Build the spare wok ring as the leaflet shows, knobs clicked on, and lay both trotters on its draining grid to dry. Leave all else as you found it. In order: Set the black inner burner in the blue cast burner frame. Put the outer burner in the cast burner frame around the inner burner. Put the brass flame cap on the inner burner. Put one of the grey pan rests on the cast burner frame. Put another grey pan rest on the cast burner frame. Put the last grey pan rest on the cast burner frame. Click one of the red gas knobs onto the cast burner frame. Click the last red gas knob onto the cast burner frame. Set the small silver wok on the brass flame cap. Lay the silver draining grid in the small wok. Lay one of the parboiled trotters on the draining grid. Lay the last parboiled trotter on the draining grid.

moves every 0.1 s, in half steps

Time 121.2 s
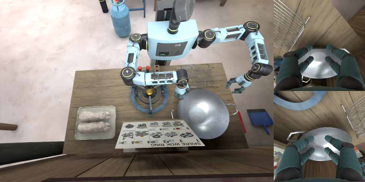C569 R564717321522596482572496569027t518478631i519522631m481522631r481479631e476672340 L657721335486598487570501428032t518524631i519476631m481476631r481524631e672673420

R425518365509600514500 L533488390515402484500t500489497i500514495m500514495r500486495
R429530372511592512500 L533494390516402488500t500499499i500502499m500502499r500498499
R437540383510582510500 L532498388518406490500t500491497i500515495m500515495r500485495
R451552410508564507500 L532510395517414492500t500503502i500496502m500495502r500505502e472520365
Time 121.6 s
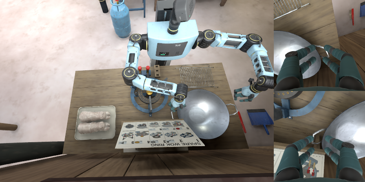C569 R553722300506598482597498525027t518478631i519522631m481522631r481479631e478672340 L663721317497600493597501474016t518517629i519485628m481486628r481515628e672677399

R468558438505546505500 L528520404515426495500t500503502r500505502e464512377
R482554465 L523536427511442495500
R493540485 L514544454507456496500
R497524497498504500500 L507544478503472497500
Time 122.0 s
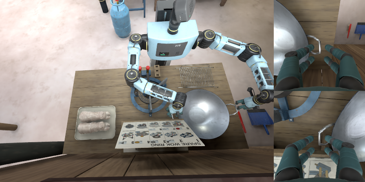C569 R550731294502599484599500510027t518478631i519522631m481522631r481479631e481675340 L667727305500600500600500506026t518522631i519479631m481478631r481521631e667679382

L504534491502486498500
R498502502 L502520498
hold
hold
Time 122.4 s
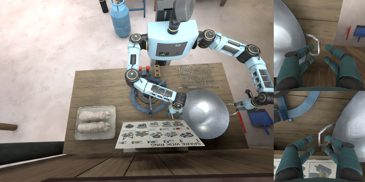C569 R550731294502599483600500510027t518478631i519522631m481522631r481479631e481676340 L668730304500600500599500510027t518522631i519479631m481478631r481521631e666681381

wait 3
L497498503
L495496503
hold
hold
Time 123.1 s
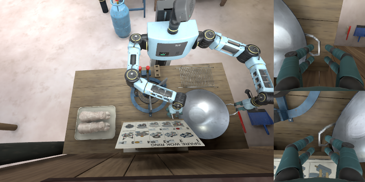C569 R550731294502598483600500510027t518478631i519522631m481522631r481479631e481676340 L667730304500600500599500510027t518522631i519479631m481478631r481522631e666681381

hold
R498508500 L497508503
R499520496 L497520503
R499534494 L495536503500500502500
R498544492500498502500 L496546501
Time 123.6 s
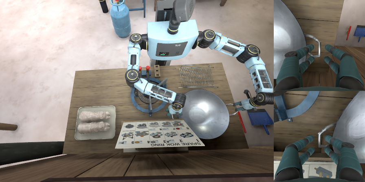C569 R550734293502599483600500510027t518478631i519522631m481522631r481479631e481677339 L667733304500600500599500510027t518522631i519479631m481478631r481522631e666681381

R499548494 L496548501
R499546494t500505500i500495500m500495500r500504500 L496546501t500494500i500505500m500505500r500495500
R499536496 L498536502
R498524498t500505500i500495500m500495500r500505500 L498524502t500494500i500505500m500505500r500495500
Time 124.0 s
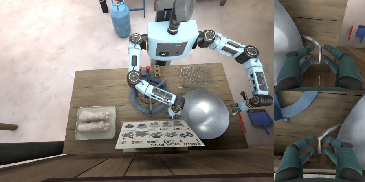C569 R550742292501599483599501511021t518482631i519519631m481519631r481481631e483681339 L667741304499600501600501510020t518518631i519482631m481481631r481519631e666683381

R498512500t500505500i500495500m500495500r500504500 L498512502t500494500i500505500m500505500r500495500
Rt500505500i500495500m500495500r500504500 Lt500494500i500505500m500505500r500495500
Rt500505500i500495500m500495500r500504500 Lt500494500i500505500m500505500r500495500
Rt500505500i500495500m500495500r500504500 Lt500494500i500505500m500505500r500495500
